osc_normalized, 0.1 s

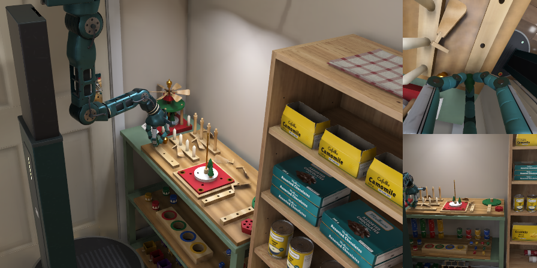R 377 46 57, 0 0 -100, -99 12 0, 15, tips 0 -16 152, 13 8 153, -14 8 152. Base. Camera -426 -1694 1193, 44 75 -50, 87 -49 4

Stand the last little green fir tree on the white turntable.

[0.002, -0.003, 0.040, 0.000, 0.000, -0.014, 1.00, 0.000, 0.000, 0.000, 0.000, 0.000, 0.000, 0.000, 0.000, 0.000, 0.000, 0.000, 0.000]
